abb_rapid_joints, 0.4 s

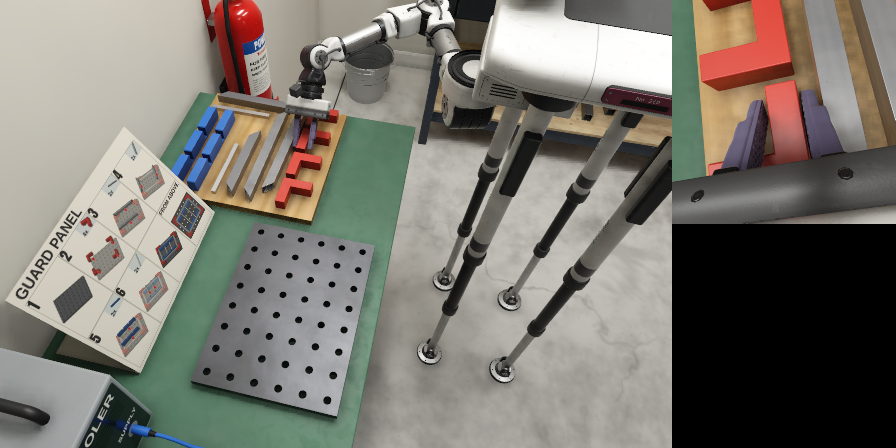R joints 71 91 -91 122 -58 59 -52, 635 75 46, -4 67 -75, 100 6 0, 31. Torso joints 617. Base. Camera 280 952 999, 16 -55 -82, -96 -29 0
MoveAbsJ [71.5,91.3,-91.4,122.3,-58.1,58.9,-52.2], vmax, fine, tool0;
g_MoveTo 30.7;
Set_torso [616.7];
Set_base [0.0,0.0,0.0];

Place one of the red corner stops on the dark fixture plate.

MoveAbsJ [71.4,91.3,-91.5,122.3,-58.3,58.7,-52.1], vmax, fine, tool0;
g_MoveTo 0.0;
Set_base [-0.1,0.1,0.0];
